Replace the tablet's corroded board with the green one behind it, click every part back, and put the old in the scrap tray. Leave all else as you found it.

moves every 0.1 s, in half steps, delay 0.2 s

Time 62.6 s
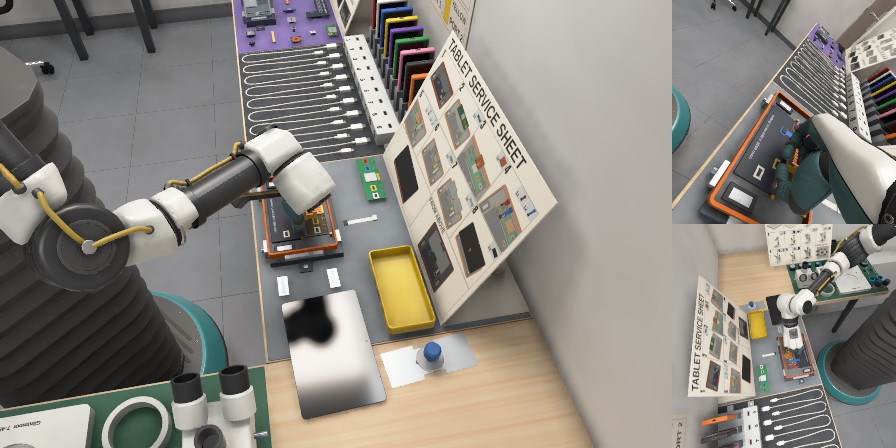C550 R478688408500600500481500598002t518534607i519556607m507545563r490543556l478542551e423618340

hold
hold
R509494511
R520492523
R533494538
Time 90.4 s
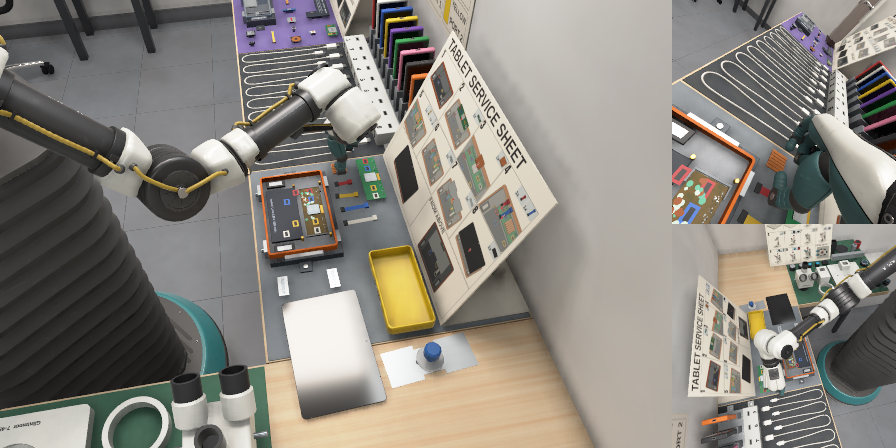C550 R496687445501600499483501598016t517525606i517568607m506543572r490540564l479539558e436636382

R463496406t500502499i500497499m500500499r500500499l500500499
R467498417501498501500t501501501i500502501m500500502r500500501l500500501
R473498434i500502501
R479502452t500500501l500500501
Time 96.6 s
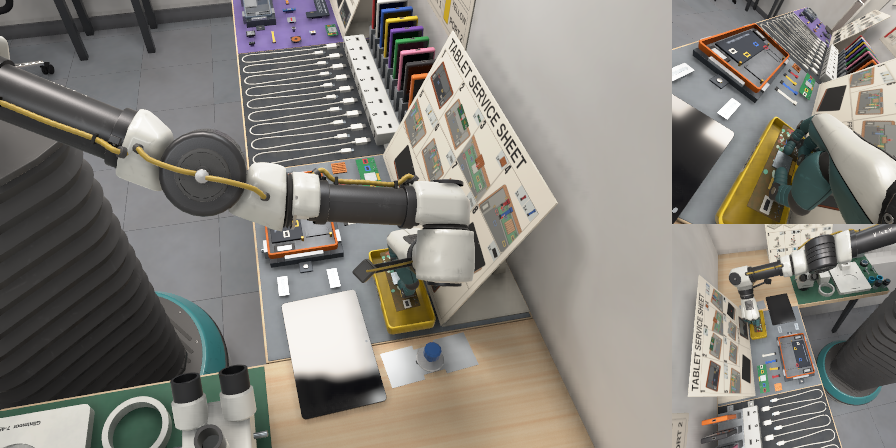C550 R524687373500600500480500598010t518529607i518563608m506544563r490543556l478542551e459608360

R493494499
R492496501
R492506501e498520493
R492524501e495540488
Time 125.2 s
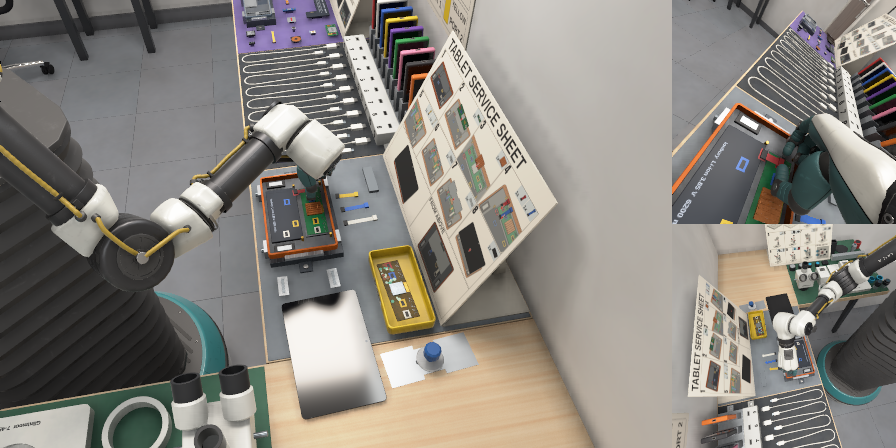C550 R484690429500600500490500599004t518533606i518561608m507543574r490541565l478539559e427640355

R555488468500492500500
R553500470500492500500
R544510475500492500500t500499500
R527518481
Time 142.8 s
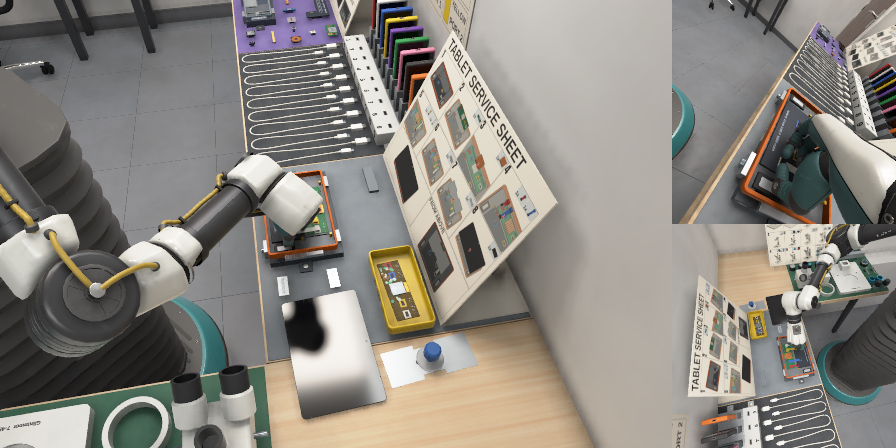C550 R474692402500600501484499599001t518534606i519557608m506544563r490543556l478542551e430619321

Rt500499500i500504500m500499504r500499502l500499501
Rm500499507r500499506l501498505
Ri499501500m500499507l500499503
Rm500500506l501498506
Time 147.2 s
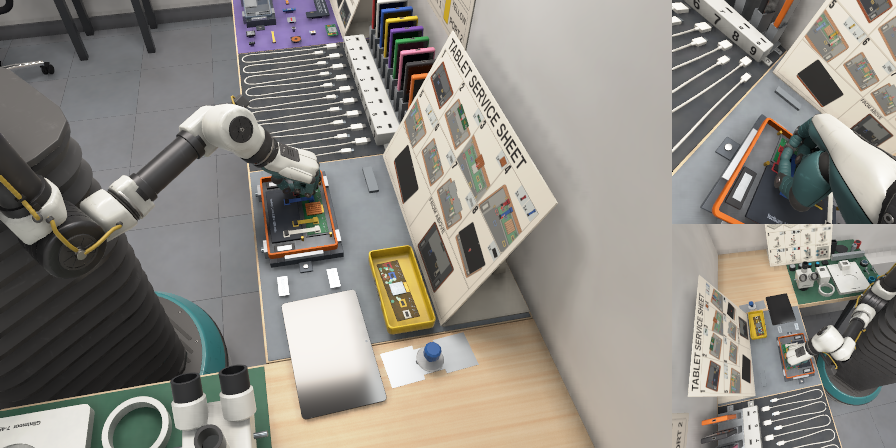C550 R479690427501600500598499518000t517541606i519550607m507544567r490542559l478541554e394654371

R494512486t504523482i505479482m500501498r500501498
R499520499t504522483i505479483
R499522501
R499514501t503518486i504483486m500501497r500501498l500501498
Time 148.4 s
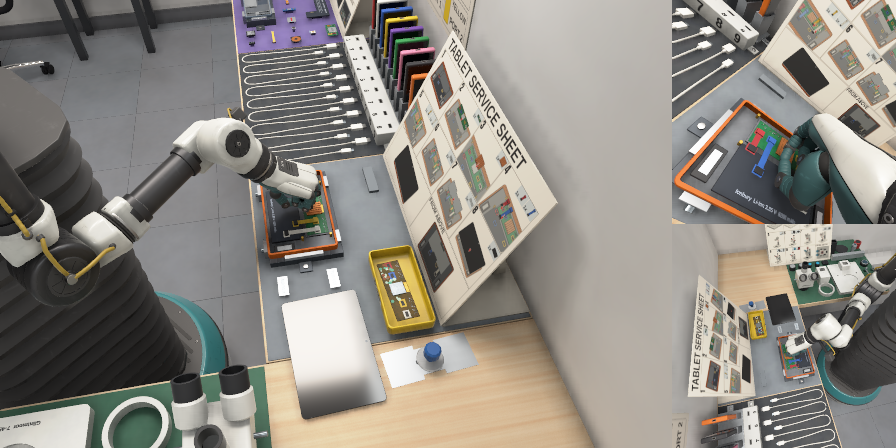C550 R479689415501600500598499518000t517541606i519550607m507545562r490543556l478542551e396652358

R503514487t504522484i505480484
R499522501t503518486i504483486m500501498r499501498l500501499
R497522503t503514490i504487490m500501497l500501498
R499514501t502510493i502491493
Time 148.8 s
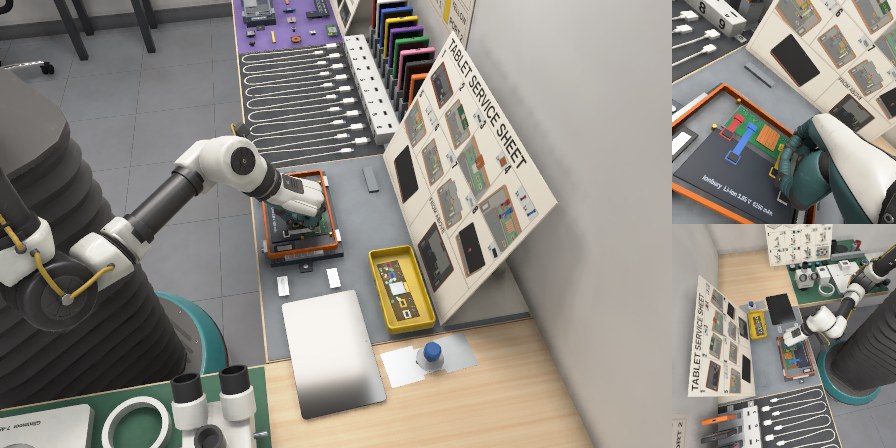C550 R481691408500600500598500518000t517541606i519550607m507545564r490543557l478542552e400649346

R497510500t504520484i505483485
R499492501t505524480i506479481
R497476497t505524481m500500501l501500501
R494474479r500500501
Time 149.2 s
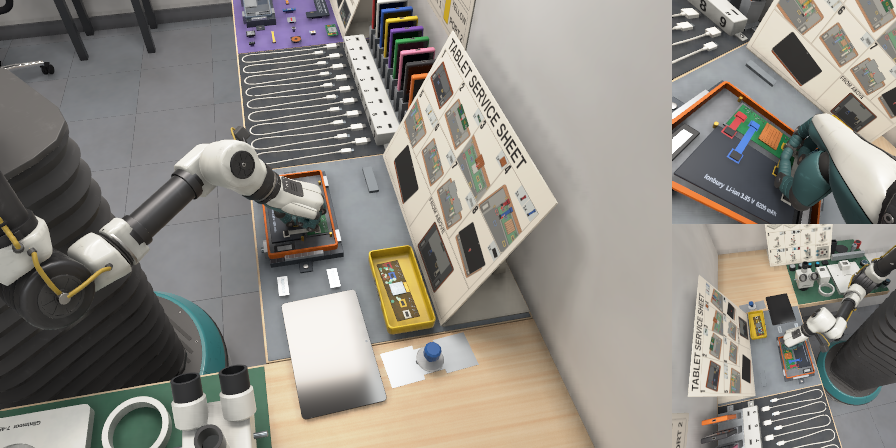C550 R481692408501600501598499518000t517541606i519551607m507546561r489544555l478543550e399649347

R489484461
R489502467t505524481i506478481m500499501l500499500
R494512486
R499522501
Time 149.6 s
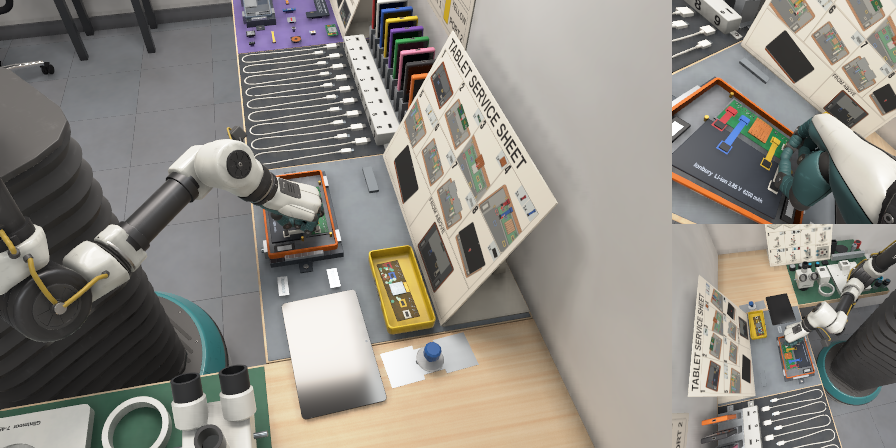C550 R480689402501600500598499518000t517541606i519551607m507546562r490544556l478543551e401646340

R499522504t505523482i506479482l501500500
R499514504t504521484i505481484m500501499r500500499
R499508501t505523481i506479481m500501500
R499492501t505524481i506478481
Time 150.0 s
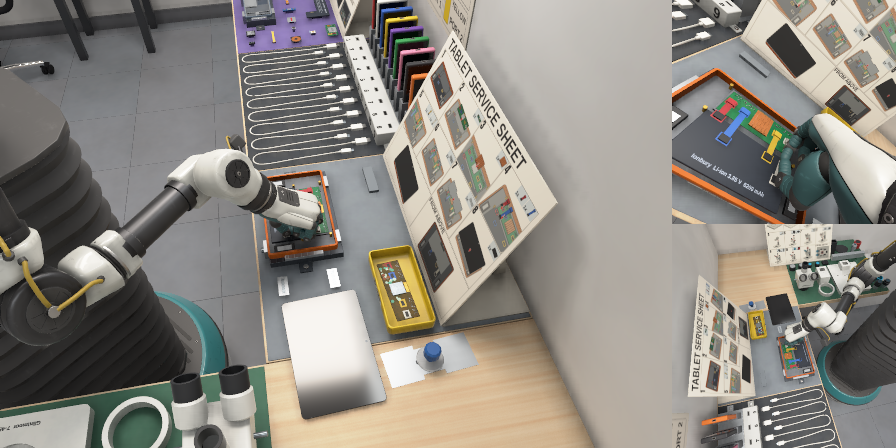C550 R480692402501600500598499518000t517541606i519550607m507545562r490544556l478542550e399646339

R499474501
R499464501r500500501
R499466501t504522483i505480483m500499501
R499480501l500500501
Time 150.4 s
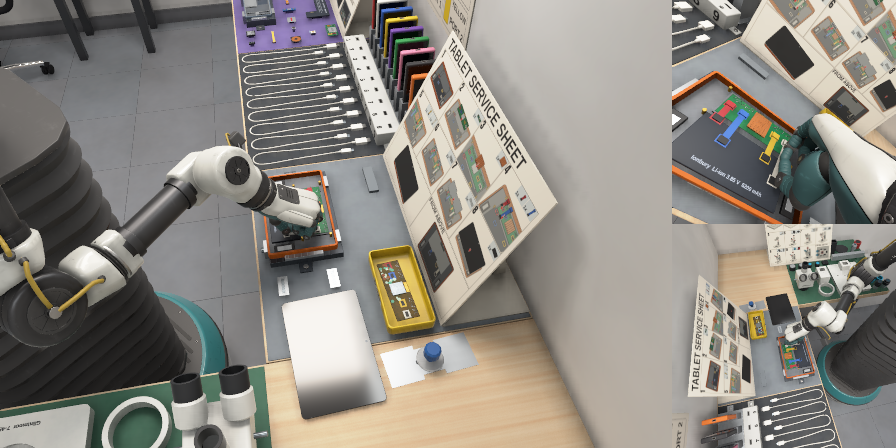C550 R480690402501600500598499518000t517542606i519550607m507546562r490543555l478542550e400645338

hold
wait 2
Rt503519486i504483486m500501498r500501498l500501498
Rt503515489i504486489m500501497
Rt502511492i503490492r500501498
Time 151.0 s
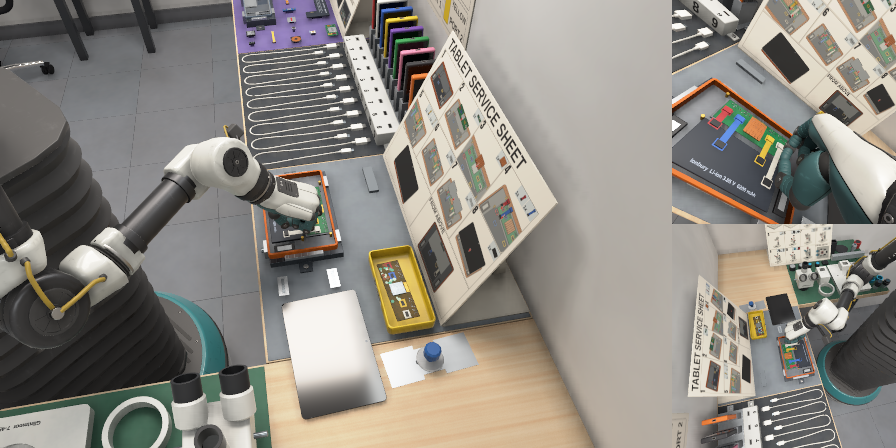C550 R480686402500600500598499518000t517542606i519551607m507545563r490543556l478542551e402644337

Rt502507494i502493495m500501497r500501498l500501498
Rt501502497i501498498
R499498501t501499499i501501500m499500500r500500499l501500500
Rt500499499m499499504r500499502l501498503e499490501
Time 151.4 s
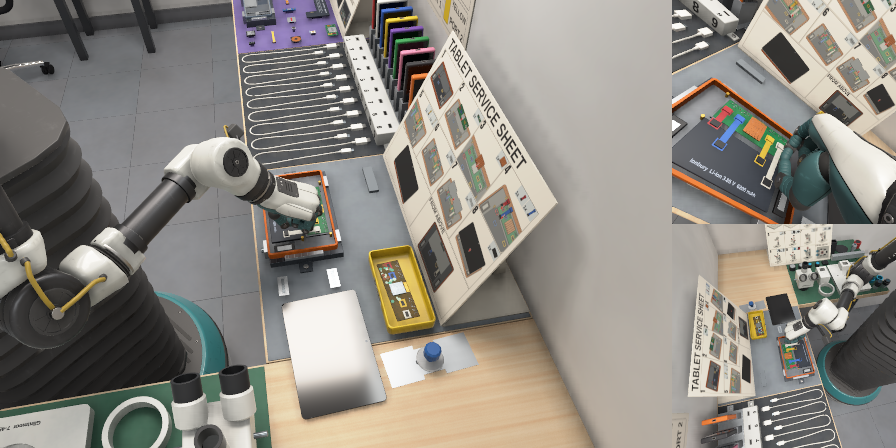C550 R480686402501600500598499518000t517541606i519550607m507546560r490544554l477543549e402644337

Ri500501500m500498506r500498504l501498505e492482506
R499498501m500498506r500498505l501498505e489474509
Rt501509495i501492495m500499505r500499504e487472512
Rt503518488i504484488e487468512
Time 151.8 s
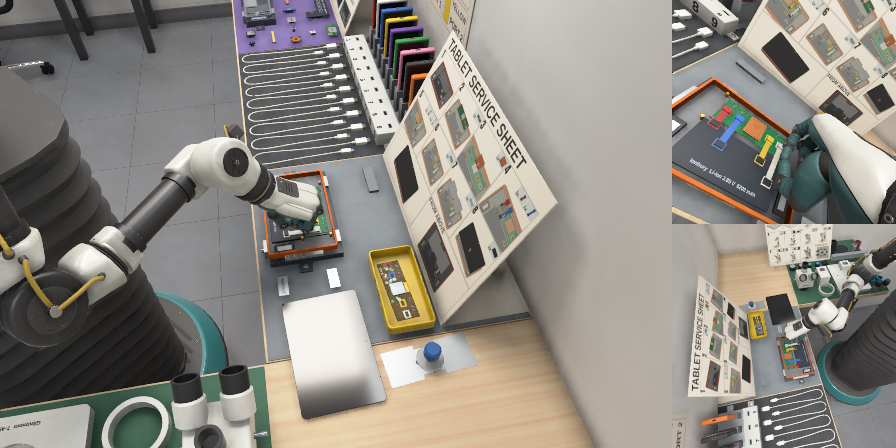C550 R480686402500600500598500518000t517539605i520552607m506545562r490543556l478542551e401643338

Rt504521484i505481484m500501499r500501498l500500499e488466513
Rt503517488i504485488m500500497l500501498e490466515
Rt502513491i503489492m500500497e491466513
R500498503t502508495i502493496m500500497r500501498l500501498e492468512
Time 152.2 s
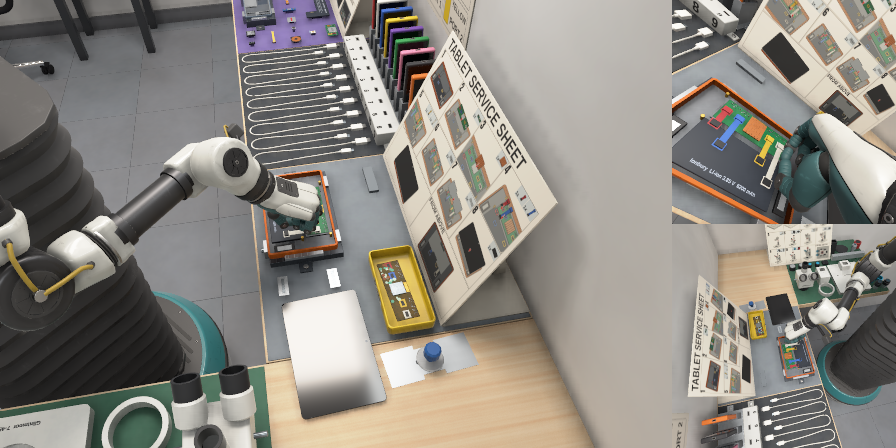C550 R480686402500600500598500518000t517541604i520550606m506544566r490542559l478541554e398637341

Rt501503497i502498498m500501497r499501498l500501498e496472510
R499498501t500498500i500502501r499501498e498480506
R499496501t500498500i500503501m500501500e500486503
Rm500500503r500499502l501499502
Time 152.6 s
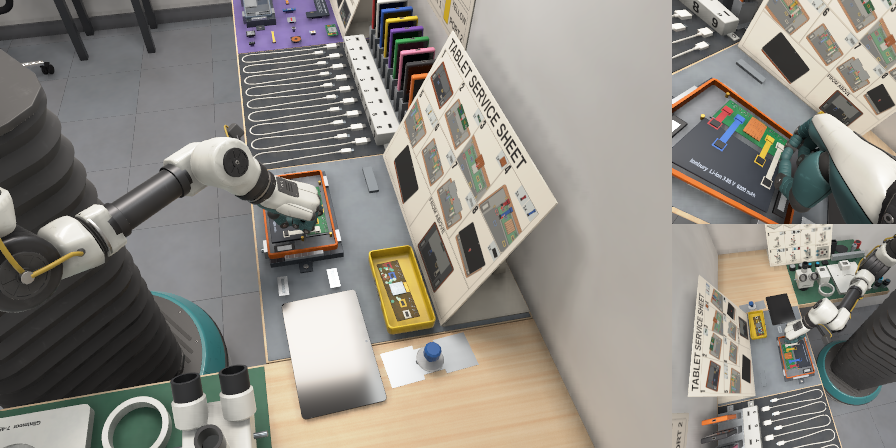C550 R480686402500600500598500518000t517540604i520551606m506545562r490543556l478542551e396631343

Rt501503498i501497498m500499505r500498504l501498503
Rt502514491i503487491l501498503
Rt504523484i505479483m500499502r500500501
Rt504520486i504482486m500501498r500501498l500501498
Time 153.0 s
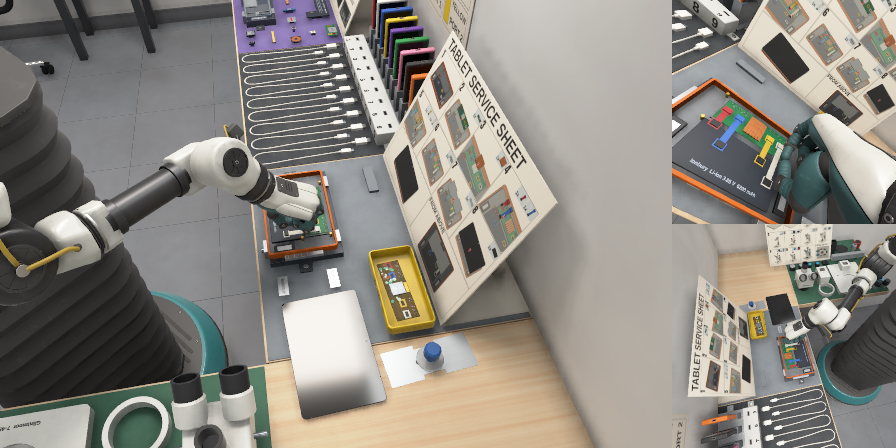C550 R480686402500600500598500518000t517539604i520553606m506545564r490542557l478541552e396629344

Rt503516489i504486489m500500497
R498496493t503513491i504489491m500500498r500500499l500500499
R494496479t501501498i501500497m500500502r500500502l501498502
R489498461500500497500t500488502i499514502m500499506r500499505l501498506
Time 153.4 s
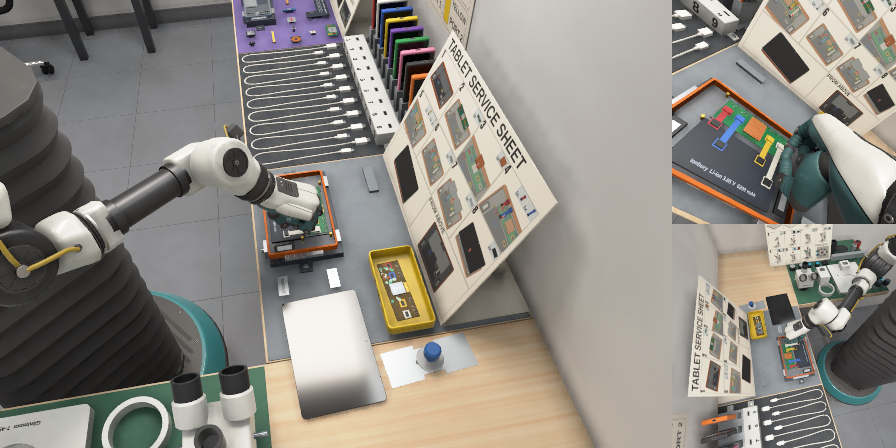C550 R480686402500600500598500518000t517541604i519551606m506545564r490543557l478541552e396629344

R484498443501500496500t500482503i498519503m500499510r500498508l501499504
R480498429501500496500l500500503
R479498418501500496500t500492501i499508501r500498503l500500502
R480502420501502496500i500501500r500500502
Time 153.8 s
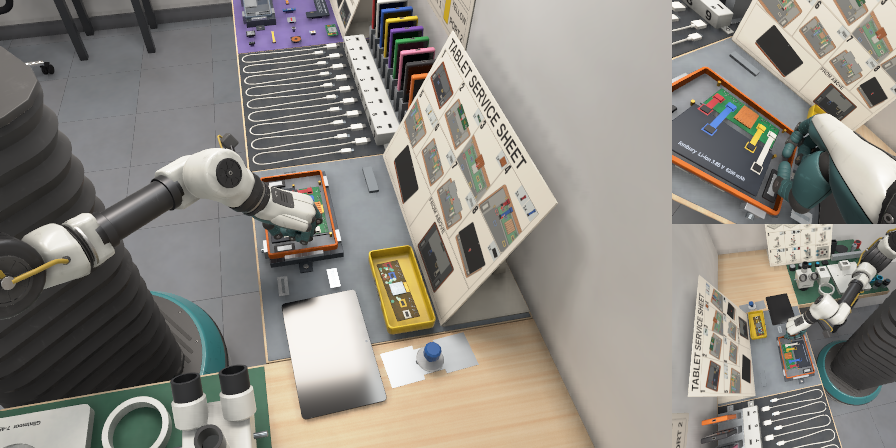C550 R478686394502600500598498518005t517533605i519562607m507543569r490541562l479539556e395626335

R482510433501502496500t500501500
R487518454501500496500i500498500l501500502
R493524478t500502501
R498522496499500499500t500502500
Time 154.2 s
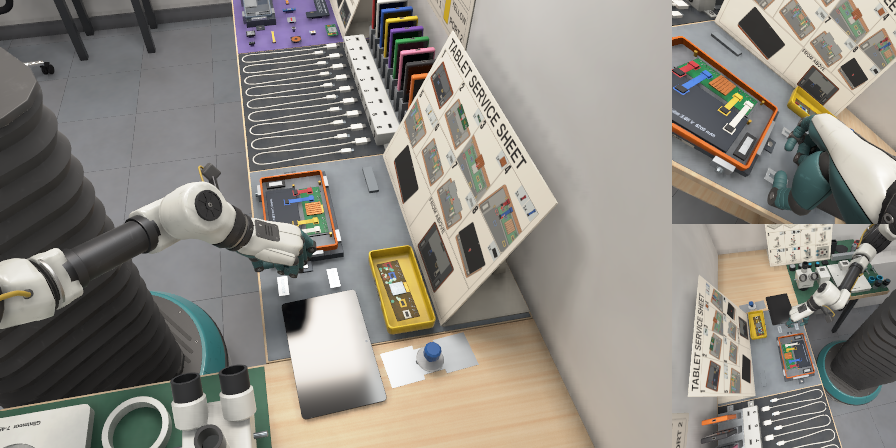C550 R474687378505600501598495517016t517525606i518569608m507543574r490540566l478539558e394615319

hold
R500500503i500499500
hold
Rt500501500
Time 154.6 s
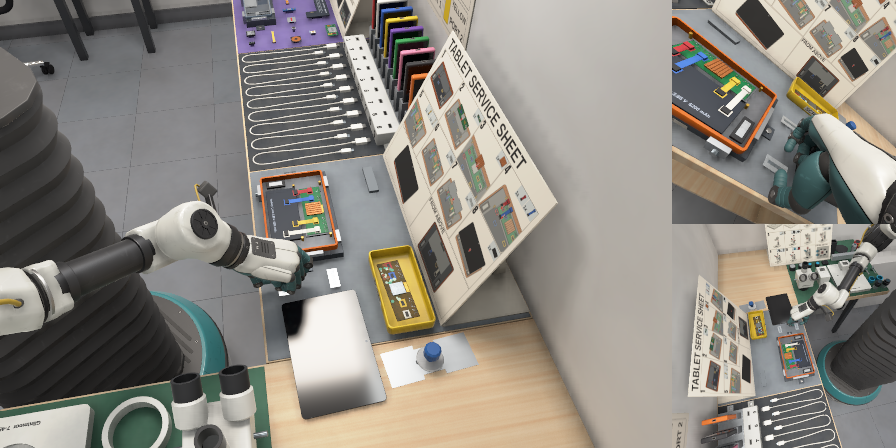C550 R474692375506600501598493518014t517527606i518568608m507543574r490540566l479539559e393615318

hold
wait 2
R502498504
hold
hold
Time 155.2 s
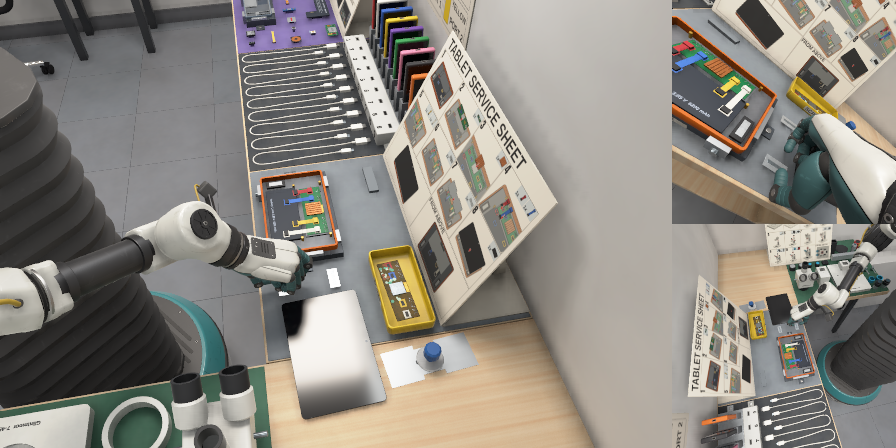C550 R473692375506600501598493518012t517528606i518567608m507543574r490540566l479539559e393615318

hold
R499510501
R499522501
R499526501500502500500
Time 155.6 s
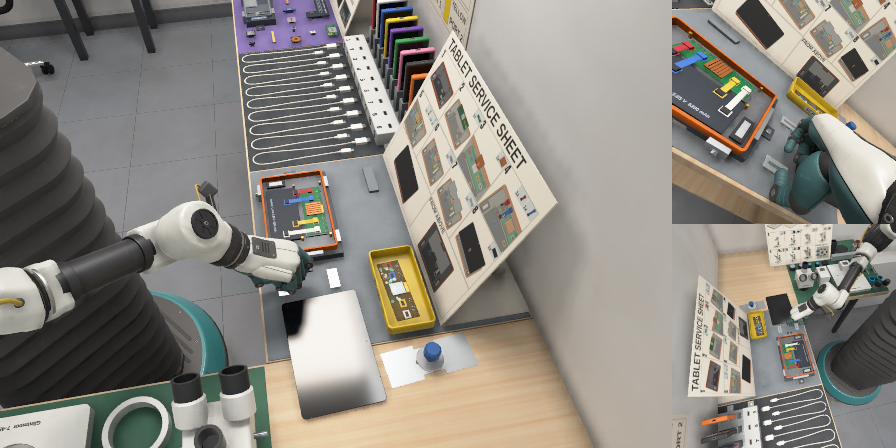C550 R474692375506600501598493518012t517528606i518567608m507543574r490540566l479539559e393615318

R499520501
R499512501
hold
hold
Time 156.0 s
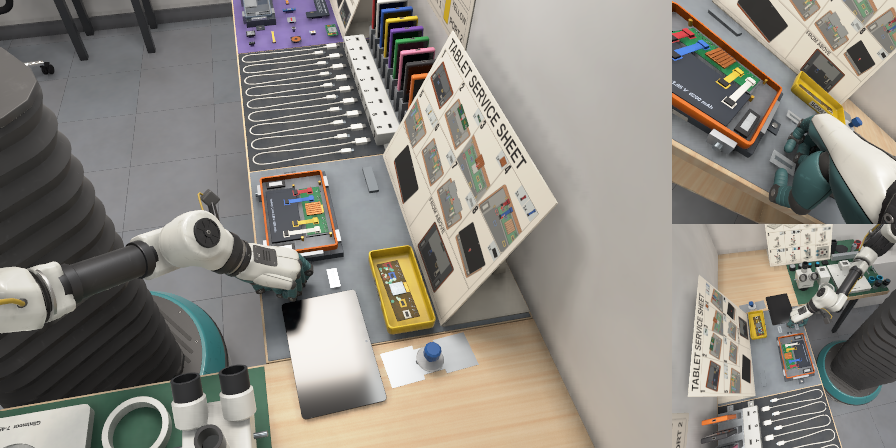C550 R473697375506600501598493517012t517528606i518567608m507543574r490540566l479539559e391618322

Rt500504501i500495500
hold
Ri500494499
Rt501503500i501494500
Ri501495500
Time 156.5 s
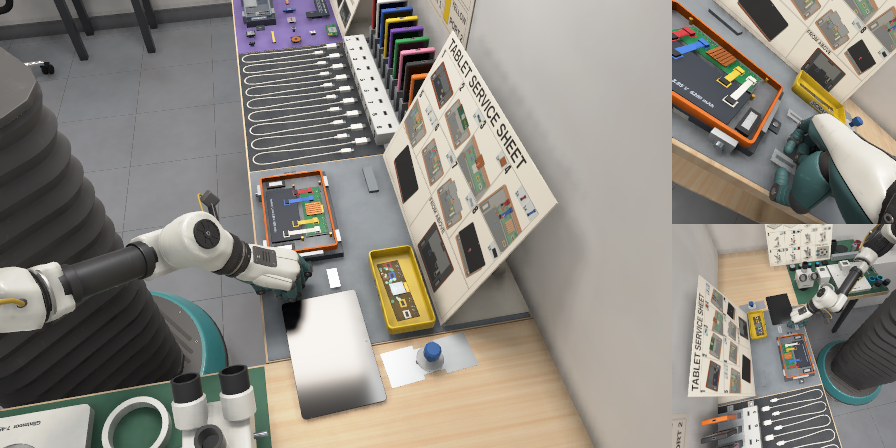C550 R473697375506600501598493517008t517530607i518563608m507543574r490540566l479539559e391618322

Rt500499500i500499500
Rt500501498i500498498m500500499r500500499l500500499
Rt500502498i500497498m500500497r500500497l500500497
R500498503
R500494503t501504499i501495499m500500497r500500497
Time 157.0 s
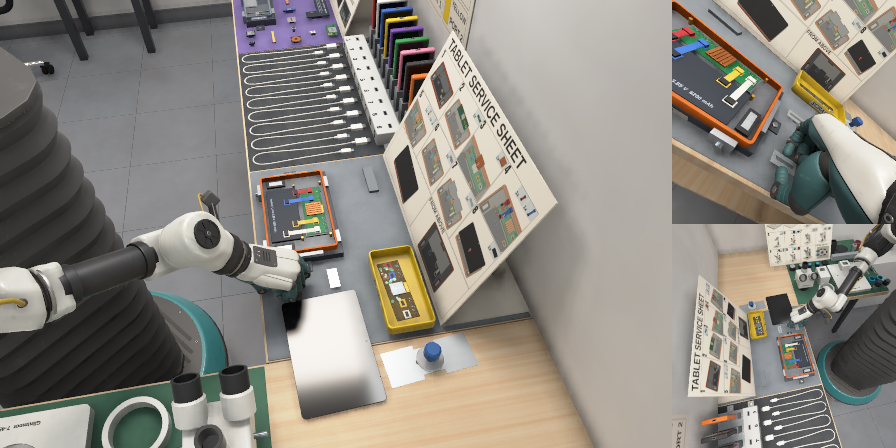C550 R473697375506600501598493517006t517531606i518560608m507543573r490540566l479539559e391618322

R500488503i501495498m500500497r500500497l501501498
R500478503m500500497l501501498
R502466504
R502454515m500500497r500500497l500500498
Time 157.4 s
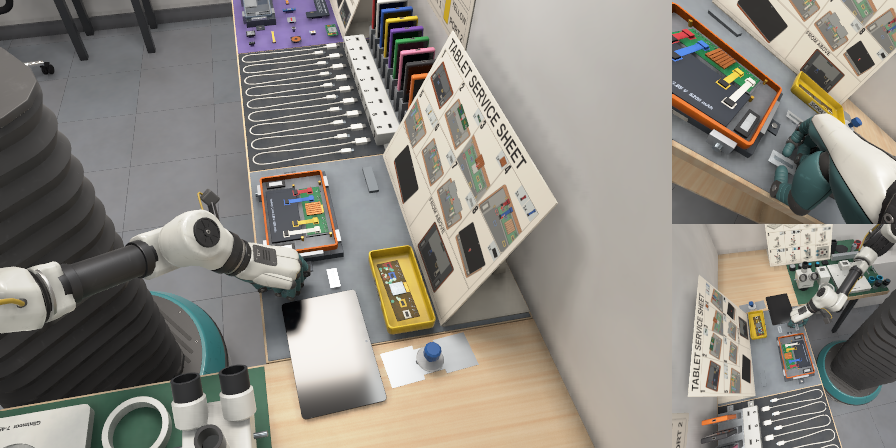C550 R473696375506600501598493517005t518531607i518560608m507543569r490540562l479540556e391618321

R505448534
R512462562
R518480585500500497500t499503498m500501498r500501498l500501499
R520492601
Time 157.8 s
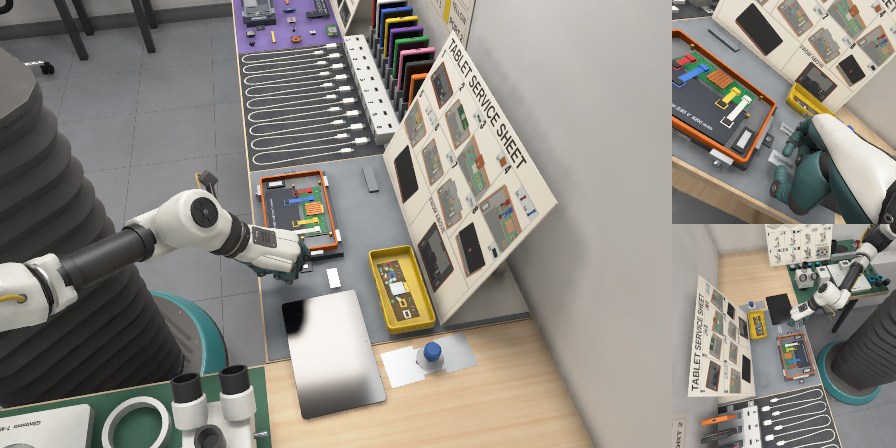C550 R474687379507600501598493517005t518531607i518560608m507543566r490540559l479540553e393616319

R520496604
R519496605r500501499
R519498602
R519498597500498500500
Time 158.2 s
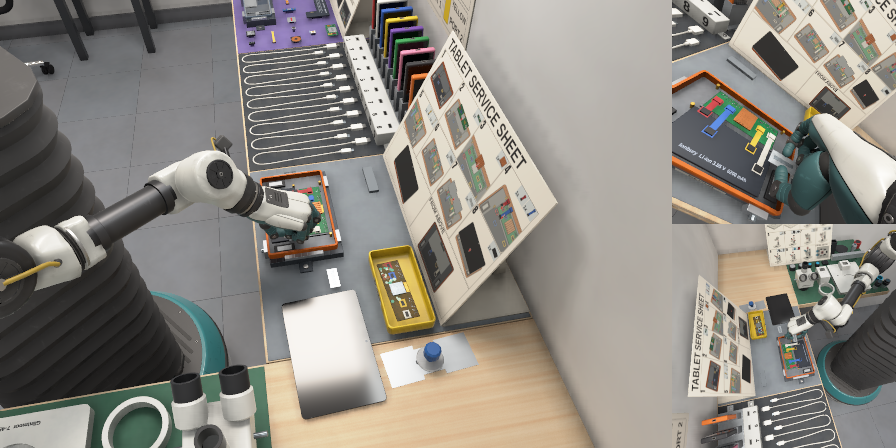C550 R479686399508600501598492517006t518531607i518560608m507544565r490541558l478541552e392627338

R518498591
R515498577
R511500563
R507506544501500499500
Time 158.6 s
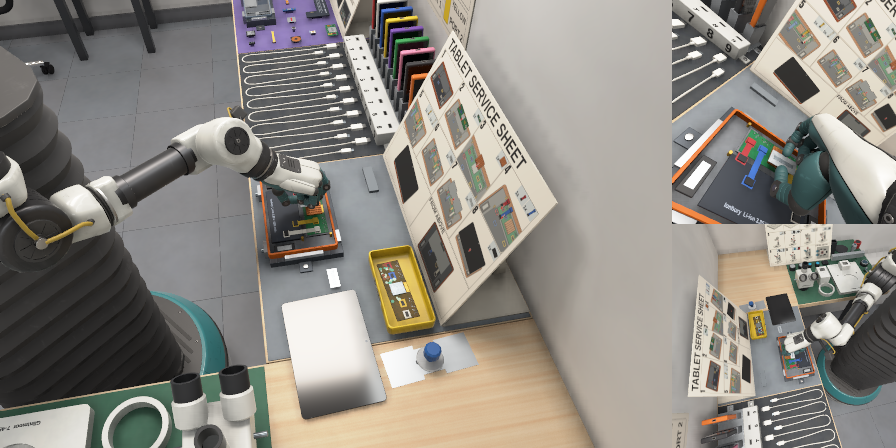C550 R483686418507600501598492518006t518531607i518560608m507544565r490542557l478541552e393633360

R503512527
R501510511
hold
hold
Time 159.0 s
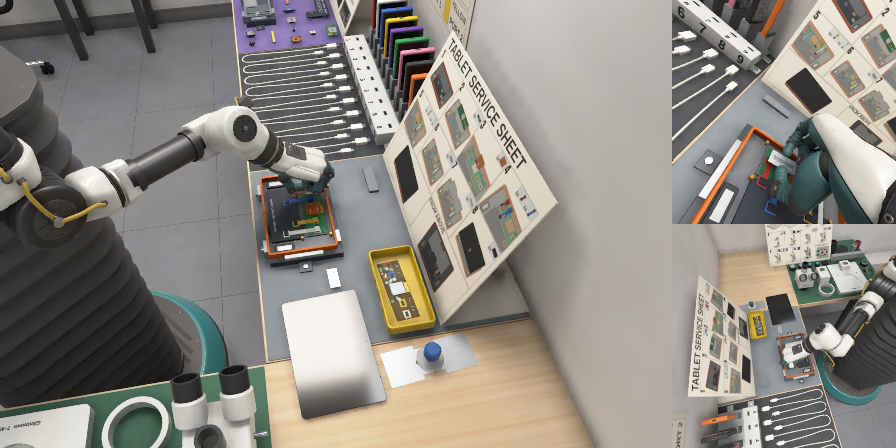C550 R484689426508600502598492518006t518531607i518560608m507544565r490542557l478541552e395634370

hold
hold
hold
R499496499
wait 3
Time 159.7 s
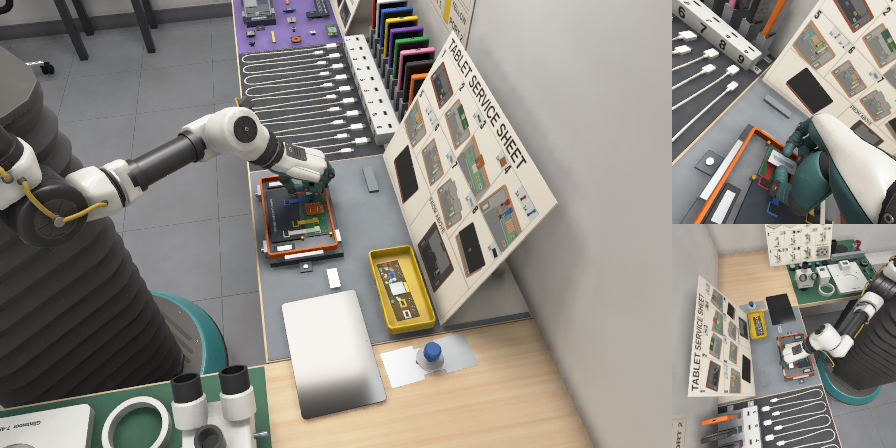C550 R484689426508600502598492518006t518531607i518560608m507544565r490542557l478541552e395634370

R499506501
R497514500
R497516500500498500500
R500512500t499502498i500496498
R500506500t500501499i500499499
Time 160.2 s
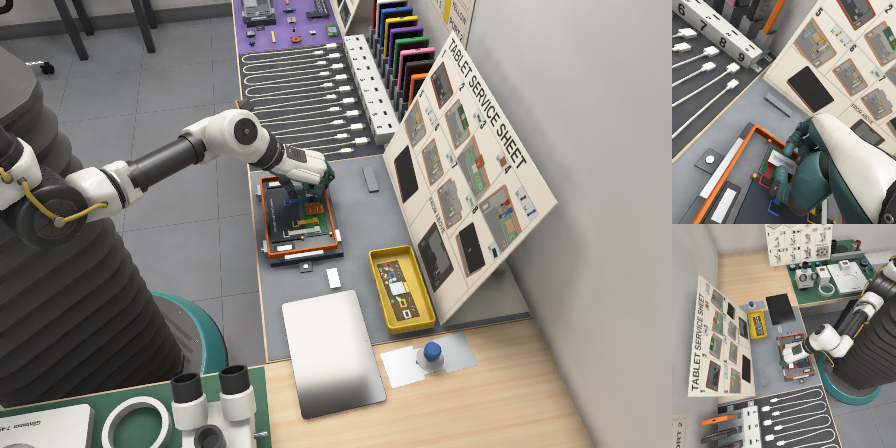C550 R484690426508600502598492518006t518531607i518560608m507544565r490542557l478541552e395634370

Rt500499500i500501500
Rt500496501i500503500
Rt500494501i500505500
Rt500495501
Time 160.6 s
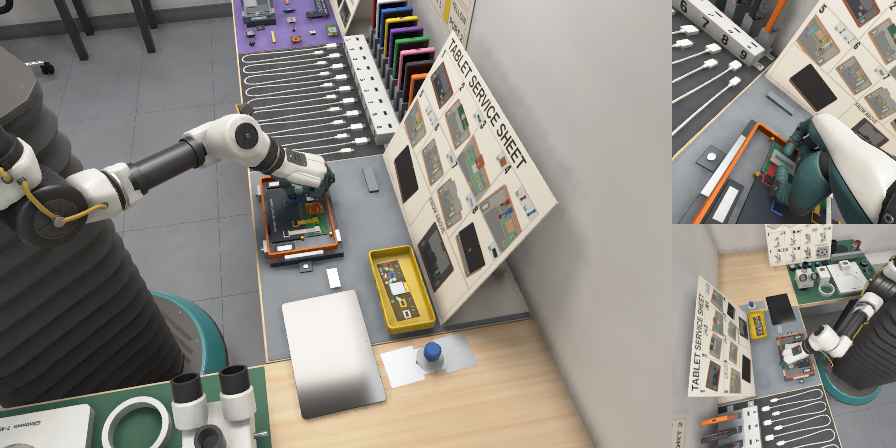C550 R484692426508600502598492519006t518532606i518561608m507544565r490542557l478541552e395634370

Rt500496500
Ri499503501
Rt500497500i499503501
R497492500t501497501
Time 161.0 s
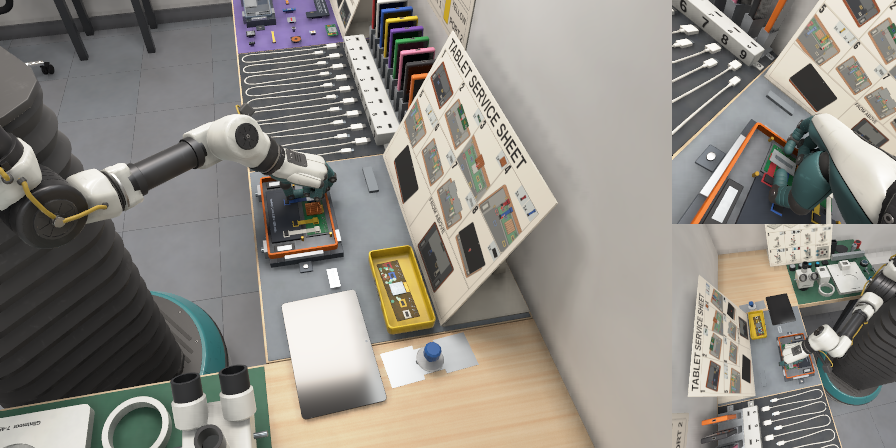C550 R484692426508600502598492519012t517527607i518564607m507544565r490542557l478541552e395634370

R497484500t500503500i500496501m500499510r500498509l501498507
R499480499499502504500
R499484499496502507500t500505499
R499490501496500507500t500504500i501494500l500500502
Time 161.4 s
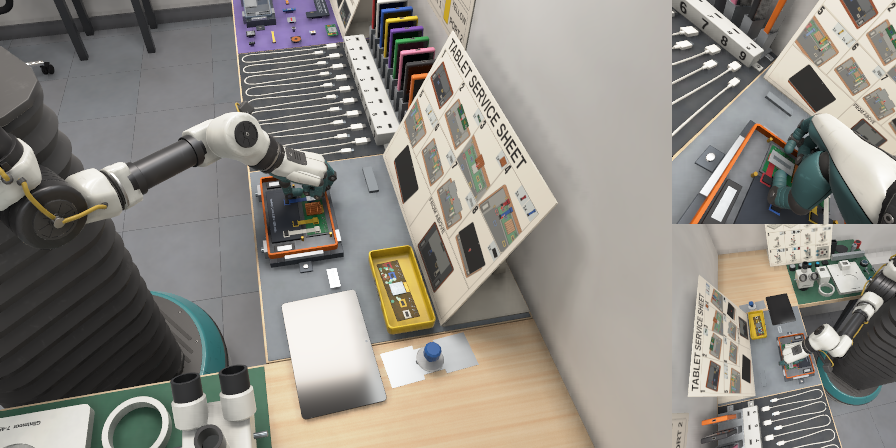C550 R484690426508600502598492518012t517527607i517564608m507543569r490540561l479540556e395634370

Rt500504500i501494499
Ri501494499
Rt500503500i501494500
Rt500503500i500495500
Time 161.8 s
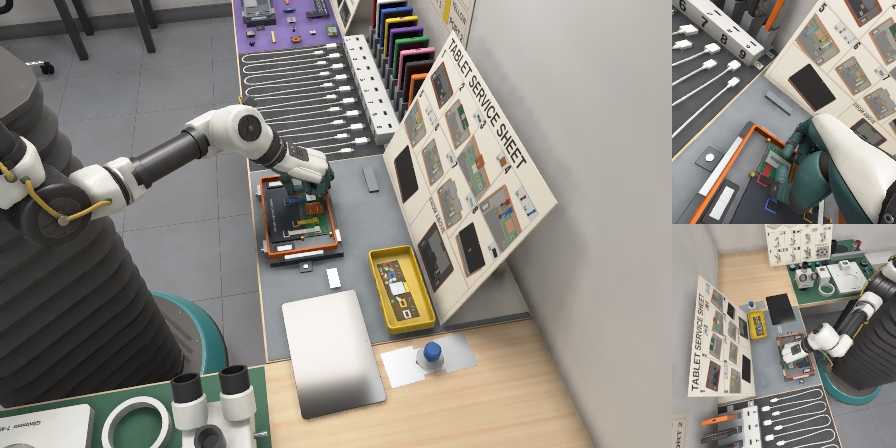C550 R484689426503600500598497518003t517532607i519557608m507543574r490540566l479539559e396634370

Rt500503500
Rt500504500
Rt500504500
R499502501t500504500
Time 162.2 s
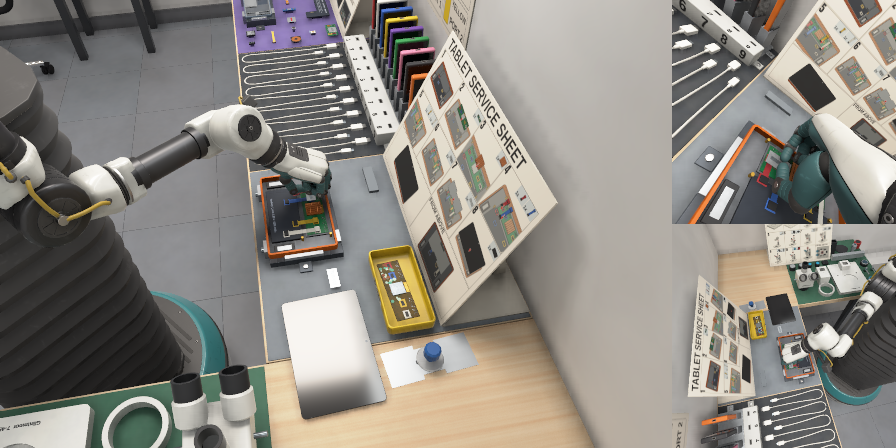C550 R484689426504600500598496518000t517536607i519551608m507543574r490540566l479539560e396634370

R499504501t500505500
Rt500503499
R499502499t501503498i501497498m500500498r500501498l500500499
R499506499m500500497r500500497l500500498
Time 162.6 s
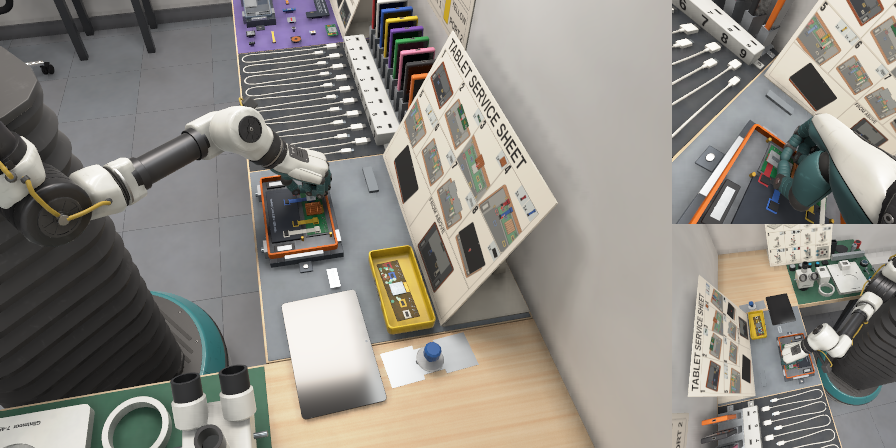C550 R484690426504600500598496518000t517540607i519552608m507543574r490540566l479539560e396634371

R499512499m500500497r500500497l500500497
R499516501t500502499m500500497r500500497
R496520502t500504498i500496498m500500497l500501498
Rt502514492i502487492r500501498
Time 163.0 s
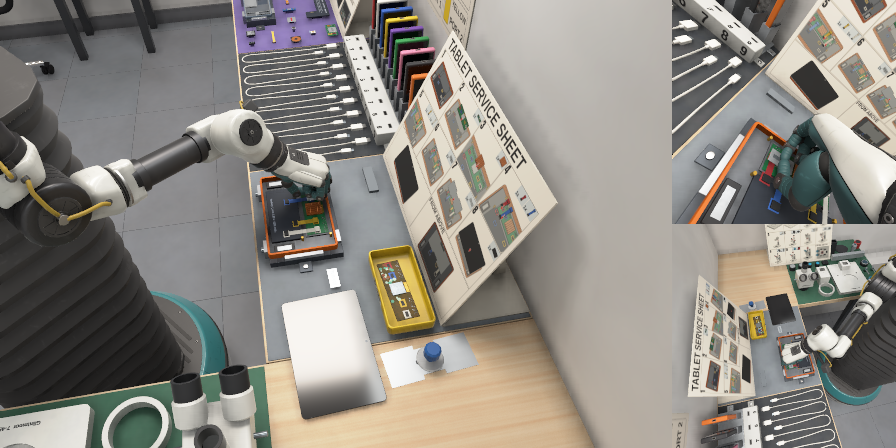C550 R484691426504600500598496518000t518540606i520551607m507543572r490540563l479539557e396634371

R497512500t504522485i504480485m500500497r500501498l500501498
R497498500t505525482i506478482m500500497r500500497l501501498
R497484500i505478482m500500497r500500497l501501498
R497472500m500500497l500501498
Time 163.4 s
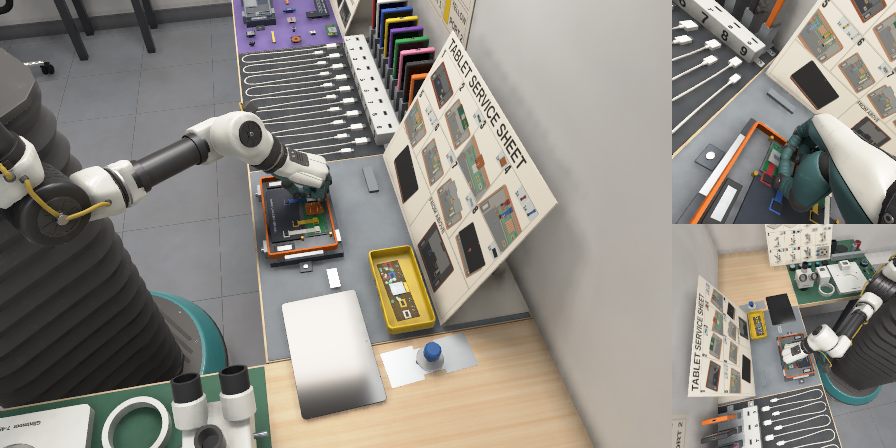C550 R484692426504600501598496518000t517540605i520550606m507544568r490541561l478540555e397634371

R499466501m500500497r500501498l500500498
R497478500t504522484i504481484m500501498l500500498
Rt504521485i504482485
Rr499501499
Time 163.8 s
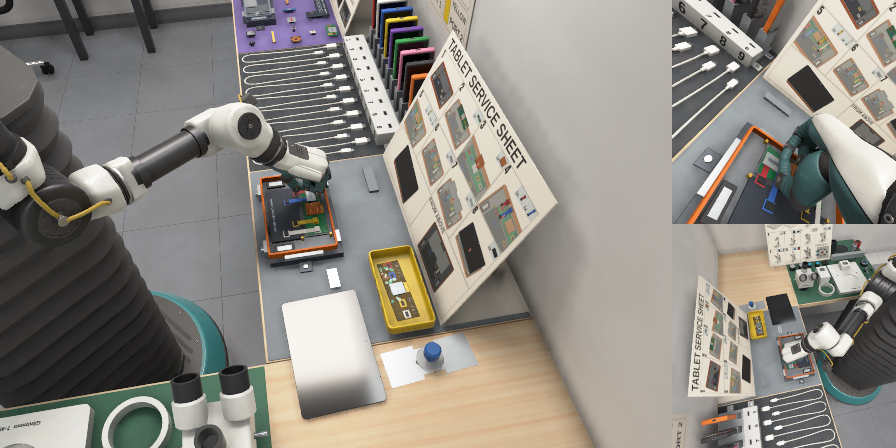C550 R484688426504600500598496518000t517541606i520550607m507544565r490541558l478541553e396634370

hold
Rt504518487i504484487m500501498r499501498l500501499
Rt503515489i503487489m500500497r500501498l500501498
Rt502512491i503490492m500501497r500501498
R500496494t502509493i502493494m500500499r500500499
R503496481t501500497i501503498m500499505r500500503l500499501
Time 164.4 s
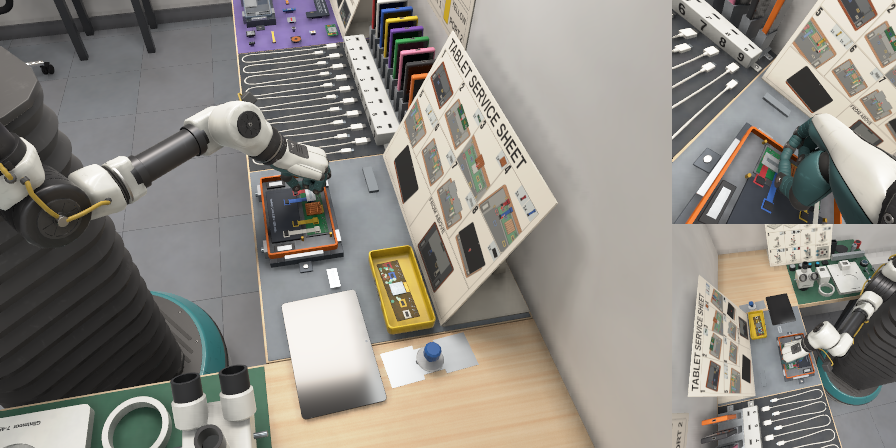C550 R484687425504600500598497518000t517541606i519550607m507545562r490543556l478542550e396634370

R509496463t500488500i499514501m499498510r500498508l501497506
R514496445501500499500t500484502i498518502m499499512r500498510l501496507
R517498427l501498508
R522496412t500493501i499506501r500499504
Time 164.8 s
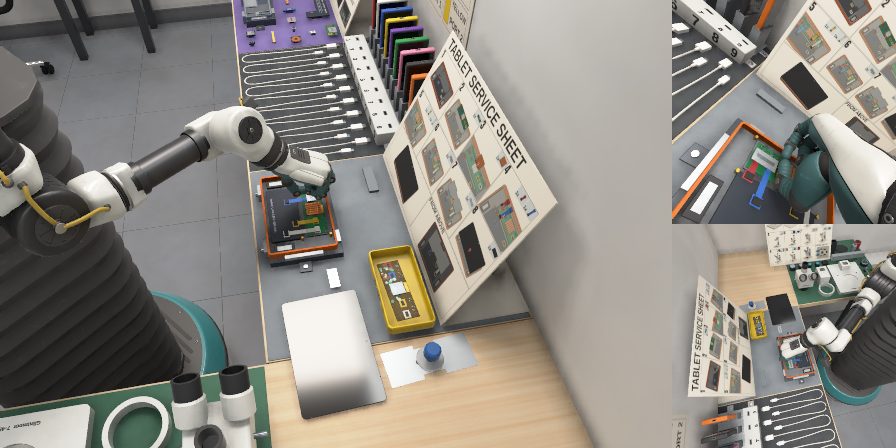C550 R485687420504600500598496518000t517536605i519558607m506543568r490541560l478540553e397633366

R524496406501500499500t500499500i500501500
R524496401i500499500m500500501
R524498404500500497500t500501500
R523498408t500501500
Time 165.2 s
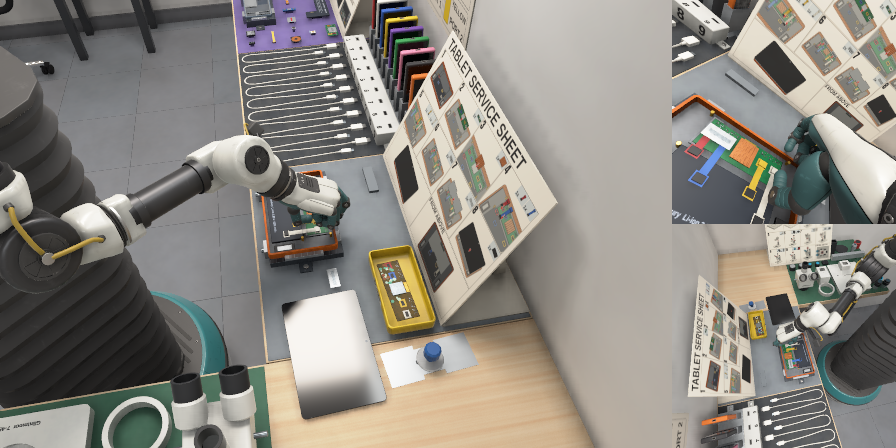C550 R490687402505600501598495518015t517526607i518568608m506544574r490540566l479539559e402630349

R521502419i500499500
R516510434500500497500
R510518455t500501500
R503524479
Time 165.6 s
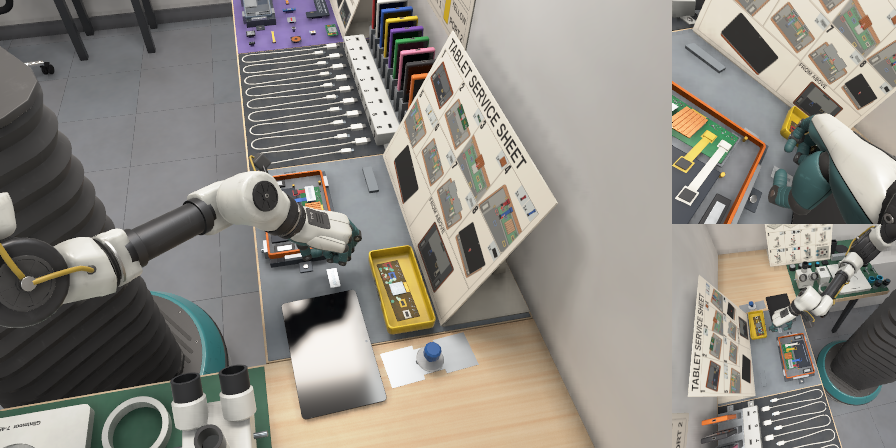C550 R495687384506600501598494518014t517527607i518567608m506544574r490540566l479539559e407620330

R501520496
hold
R500500503
hold
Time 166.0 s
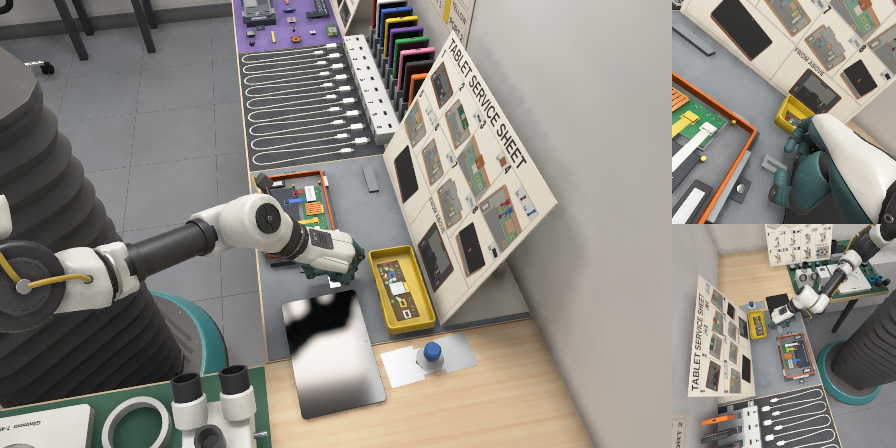C550 R496692379507600501598493518013t517527607i518567608m506544574r490540566l479539559e407619328

hold
R499510501
R499522501500498500500
R499526501
R500520500500498500500
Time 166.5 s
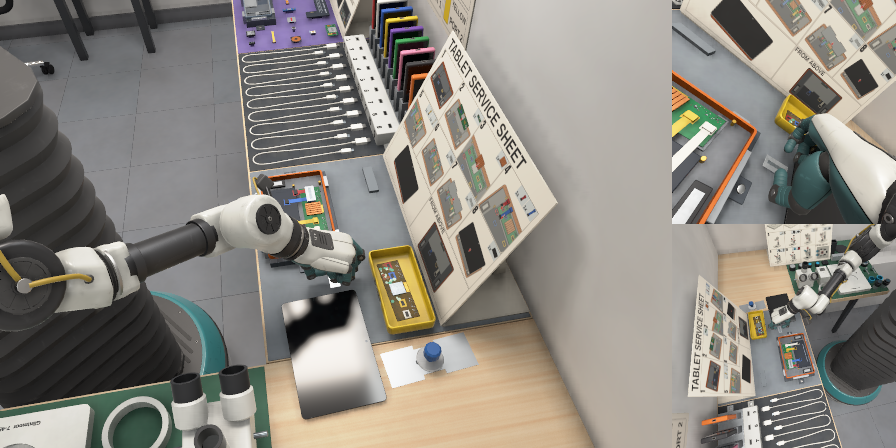C550 R496692379507600501598493518013t517527607i518567608m506544574r490540566l479539559e407619329

R501510501500498500500
R500502503
hold
R499500501t500504500i500494500
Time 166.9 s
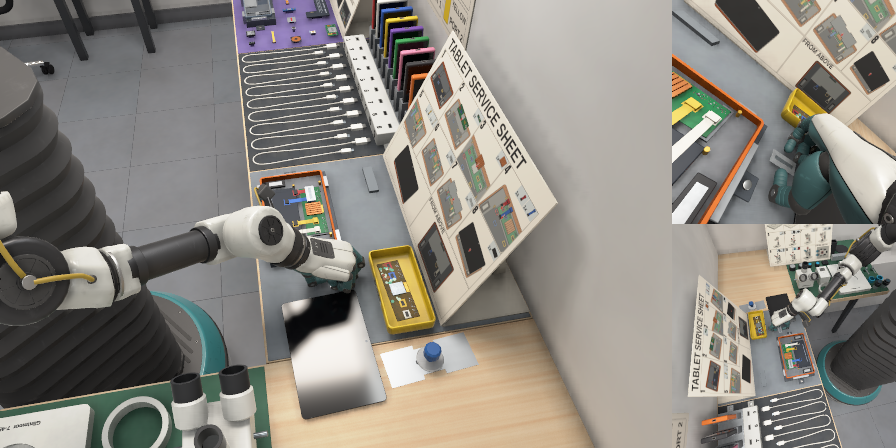C550 R496697379506600502598493520013t517527606i518567608m506544574r490540566l479539559e407621332

hold
hold
Rt501503500i501494499
Ri501494499
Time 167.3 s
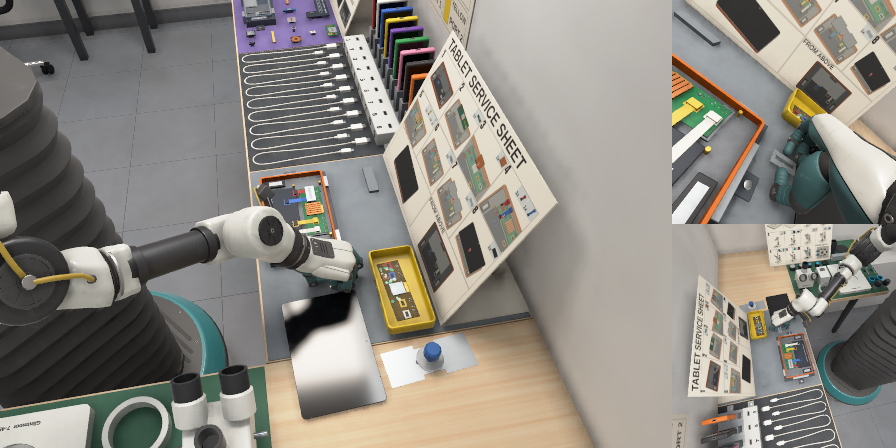C550 R496697379506600502598493520008t517530606i518562608m506544574r490540566l479539559e407621332

Ri500497500
Rt500500499i500498499m500500499
Rt500502498i500497497m500500497r500500497l500501498
Rl501500497
R499494501t500504499i501495498m500500497r500500497
